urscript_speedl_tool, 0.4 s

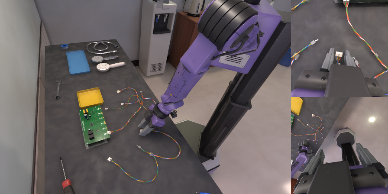R 98 177 846, 0 100 0, 36 0 93, 94. L 36 603 430, -49 87 -8, -16 0 99, 31. Camera 1421, 6 68 73, 100 -8 0

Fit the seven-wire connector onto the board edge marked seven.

speedl(in_tool([0.000, 0.000, 0.000, 0.00, 0.00, 0.00]), a=5) # right
rq_move(0) # right
speedl(in_tool([0.001, 0.000, -0.003, -0.01, 0.00, 0.02]), a=5) # left
rq_move(255) # left
